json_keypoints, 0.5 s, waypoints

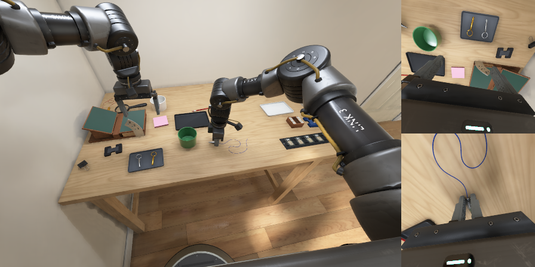R 592 -143 12, 0 0 -100, -98 21 0, 13. L 613 160 211, 0 0 -100, 0 100 0, 110. Base. Camera 130 -9 582, 68 -8 -73, -12 -99 0
{"right": {"points": [592.7, -143.3, 132.1, 608.4, -146.2, 12.0, 576.5, -139.2, 12.1]}, "left": {"points": [613.2, 160.1, 331.1, 613.1, 225.1, 211.1, 613.2, 95.1, 211.2]}, "base": [0.0, 0.0, 0.000]}

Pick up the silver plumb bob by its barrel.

{"right": {"points": [590.9, -143.9, 164.0, 602.7, -144.4, 44.1, 583.0, -140.6, 43.8]}, "left": {"points": [617.7, 165.8, 347.6, 616.1, 213.3, 221.6, 613.4, 92.0, 235.0]}, "base": [-0.1, 0.0, 0.000]}
